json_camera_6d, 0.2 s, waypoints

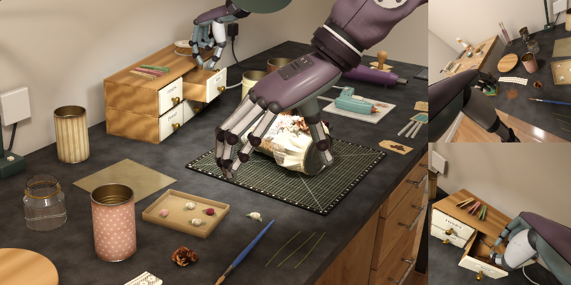R -20 -198 1424, -14 88 45, -85 -34 40, 3, tips 15 28 140, 15 56 141, 7 35 79, -9 32 70, -22 32 62. L 84 24 761, -2 91 42, 98 -6 17, 114, tips 15 24 137, 21 -109 141, 4 -109 141, -13 -110 136, -28 -111 118. Camera 583, 2 -91 -42
{"right": {"position": [-0.020, -0.198, 1.424], "rotation": [-0.503, 0.328, -0.800, -0.852, -0.343, 0.395], "gripper": 0.003, "thumb": [0.015, 0.028, 0.140], "index": [0.015, 0.056, 0.141], "middle": [0.007, 0.035, 0.079], "ring": [-0.009, 0.032, 0.070], "little": [-0.022, 0.032, 0.062]}, "left": {"position": [0.084, 0.024, 0.761], "rotation": [-0.176, -0.420, 0.890, 0.984, -0.059, 0.167], "gripper": 0.114, "thumb": [0.015, 0.024, 0.137], "index": [0.021, -0.109, 0.141], "middle": [0.004, -0.109, 0.141], "ring": [-0.013, -0.110, 0.136], "little": [-0.028, -0.111, 0.118]}}

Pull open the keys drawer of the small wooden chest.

{"right": {"position": [-0.024, -0.188, 1.431], "rotation": [-0.410, 0.378, -0.830, -0.900, -0.316, 0.301], "gripper": 0.002, "thumb": [0.015, 0.028, 0.140], "index": [0.015, 0.056, 0.141], "middle": [0.006, 0.035, 0.079], "ring": [-0.009, 0.032, 0.070], "little": [-0.022, 0.032, 0.062]}, "left": {"position": [0.084, 0.024, 0.761], "rotation": [-0.177, -0.420, 0.890, 0.984, -0.058, 0.168], "gripper": 0.114, "thumb": [0.015, 0.024, 0.137], "index": [0.021, -0.109, 0.141], "middle": [0.004, -0.109, 0.141], "ring": [-0.013, -0.110, 0.136], "little": [-0.028, -0.111, 0.118]}}
